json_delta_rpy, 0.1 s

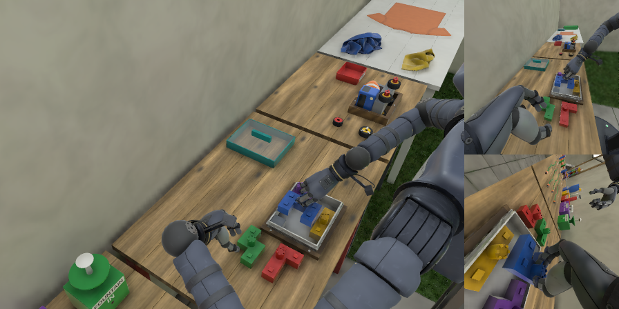R 409 -65 103, 54 -2 -84, 2 100 0, 20, tips 15 28 124, 23 64 125, 5 64 125, -10 42 56, -22 42 51. L 401 301 264, -39 -37 -84, -69 73 0, 34, tips 15 -22 124, 24 -71 125, 6 -71 125, -10 -41 65, -21 -39 60. Base. Camera 50 727 1054, 48 -56 -67, -75 -67 2

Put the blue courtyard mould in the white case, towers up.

{"right": {"position": {"x": 0.0, "y": -0.8, "z": -2.0}, "rotation": {"roll": 0.5, "pitch": 0.0, "yaw": 0.0}, "grip": 0.06}}
